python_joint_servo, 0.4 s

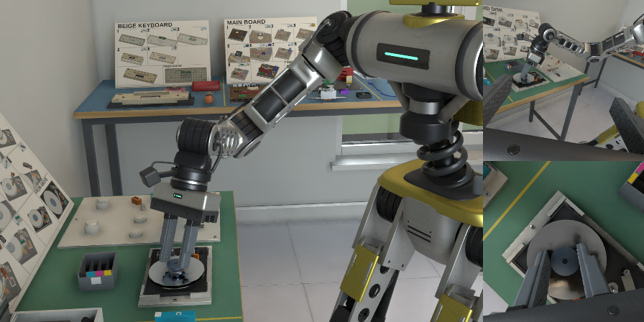R joints 42 23 -45 96 -143 88 21, 520 -98 851, 36 16 -92, 42 -91 0, 31. L joints -27 39 54 121 -41 92 -62, 255 302 1074, 26 -96 -10, -96 -26 -3, 110. Torso joints 407. Base. Camera 845 663 1327, -49 -80 -35, -85 53 -3
right.servo_j([0.726, 0.395, -0.787, 1.669, -2.496, 1.533, 0.360])
right.gripper.move(0.031)
left.servo_j([-0.476, 0.676, 0.940, 2.108, -0.712, 1.610, -1.074])
left.gripper.move(0.110)
torso.move(0.407)
base.move(0.000, 0.000, 0.000)

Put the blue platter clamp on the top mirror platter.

right.servo_j([0.716, 0.395, -0.792, 1.659, -2.503, 1.515, 0.358])
right.gripper.move(0.024)
